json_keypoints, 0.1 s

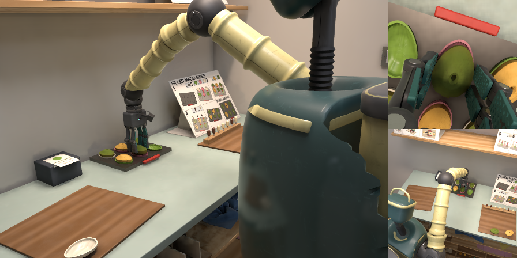R 868 -27 54, 0 0 -100, -24 97 0, 51. Base. Camera -312 592 514, 76 -58 -29, -62 -78 -5
{"arm": {"points": [868.3, -26.9, 174.1, 876.8, -62.0, 54.3, 859.7, 7.0, 54.0]}, "base": [0.0, 0.0, 0.000]}

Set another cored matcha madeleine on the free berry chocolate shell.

{"arm": {"points": [868.5, -27.0, 167.0, 876.7, -60.3, 47.1, 860.5, 5.1, 46.8]}, "base": [-0.1, 0.0, 0.000]}
